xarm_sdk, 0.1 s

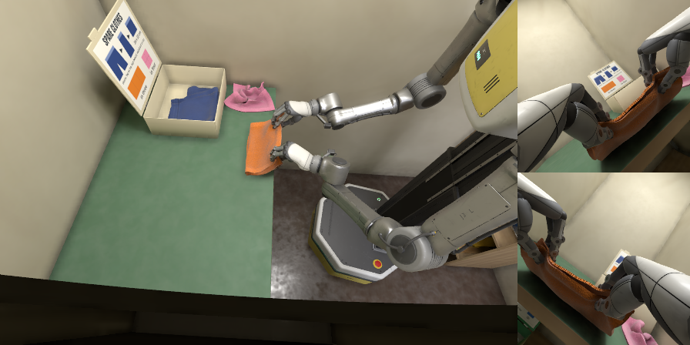R 594 -81 857, 64 30 -71, 64 30 71, 3, tips 16 38 135, 27 56 136, 6 58 136, -11 51 130. L 564 65 858, 70 -12 -71, -70 11 -71, 3, tips 16 -36 135, 26 -55 136, 7 -55 137, -11 -52 132. Base. Camera 520 609 1654, 10 -49 -87, -97 -25 3
right.set_servo_cartesian([593.6, -80.8, 857.3, 134.9, 0.1, 114.7])
right.set_gripper_position(27)
right.move_thumb(16.4, 37.5, 134.6)
right.move_index(26.6, 55.8, 136.3)
right.move_middle(6.5, 58.3, 136.0)
right.move_ring(-11.1, 50.5, 130.5)
left.set_servo_cartesian([564.1, 64.6, 858.4, -134.9, -0.3, -99.2])
left.set_gripper_position(21)
left.move_thumb(16.1, -36.1, 134.7)
left.move_index(25.6, -54.8, 135.9)
left.move_middle(6.9, -55.0, 137.2)
left.move_ring(-10.9, -52.4, 131.5)
base.move(0.0, 0.0, 0.0)

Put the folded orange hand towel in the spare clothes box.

right.set_servo_cartesian([603.5, -79.1, 879.9, 139.1, 0.2, 114.7])
right.set_gripper_position(0)
right.move_thumb(20.7, 72.7, 118.4)
right.move_index(20.0, 34.9, 126.6)
right.move_middle(5.7, 46.4, 129.7)
right.move_ring(-10.8, 48.5, 129.3)
left.set_servo_cartesian([574.5, 66.7, 881.3, -139.0, -0.2, -99.3])
left.set_gripper_position(0)
left.move_thumb(20.7, -70.8, 119.2)
left.move_index(19.7, -34.1, 126.0)
left.move_middle(5.1, -40.9, 129.6)
left.move_ring(-10.9, -51.3, 131.0)
